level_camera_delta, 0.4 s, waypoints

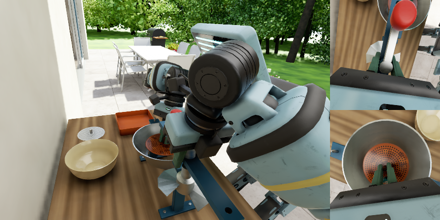R 16 364 532, -18 95 -27, -79 2 61, 12. L 54 254 303, -11 94 32, 94 0 34, 28. Base. Camera 544, 2 43 90, 100 -4 0

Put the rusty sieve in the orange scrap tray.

R485434537500509500488 L500499500500500500472 B500500500
